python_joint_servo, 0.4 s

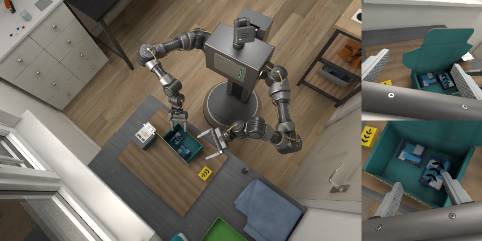R joints 117 22 -113 113 -47 -15 -26, 596 -63 125, 55 35 -76, 45 -89 -8, 69. L joints 87 41 -48 115 -71 -24 -63, 628 153 299, 76 -53 -38, -57 -82 -1, 110. Torso joints 641. Base. Camera 792 333 1478, -17 -29 -94, -58 80 -14
right.servo_j([2.049, 0.391, -1.978, 1.964, -0.821, -0.267, -0.453])
right.gripper.move(0.069)
left.servo_j([1.521, 0.715, -0.838, 2.003, -1.231, -0.420, -1.100])
left.gripper.move(0.110)
torso.move(0.641)
base.move(0.000, 0.000, 0.000)

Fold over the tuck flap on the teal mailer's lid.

right.servo_j([1.981, 0.553, -1.970, 1.989, -0.606, -0.185, -0.885])
right.gripper.move(0.024)
left.servo_j([1.574, 0.476, -0.916, 1.752, -1.167, -0.566, -1.181])
left.gripper.move(0.046)
torso.move(0.639)
base.move(0.000, 0.000, 0.001)
